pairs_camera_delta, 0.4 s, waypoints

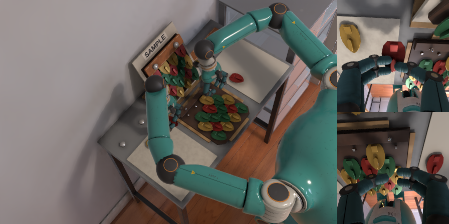R 188 -86 1702, 27 56 78, 63 -72 30, 14, tips 0 -16 129, 12 15 131, -12 15 131. L 19 44 1654, 27 57 77, 64 -71 30, 5, tips 0 11 128, 12 -10 129, -12 -10 130. Base. Camera 1546, -9 -46 -88

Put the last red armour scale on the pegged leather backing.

R: position x=+68 y=-51 z=+28 rotation rx=-0.8 ry=+0.2 rz=+0.5 grip=+1 thumb thumb_x=+0 thumb_y=+0 thumb_z=+0 index index_x=+0 index_y=+0 index_z=+0 middle middle_x=+0 middle_y=+0 middle_z=+0 | L: position x=+62 y=-27 z=+7 rotation rx=-0.1 ry=+0.1 rz=-0.1 grip=-5 thumb thumb_x=+0 thumb_y=-11 thumb_z=-7 index index_x=+0 index_y=+9 index_z=-5 middle middle_x=+0 middle_y=+10 middle_z=-5
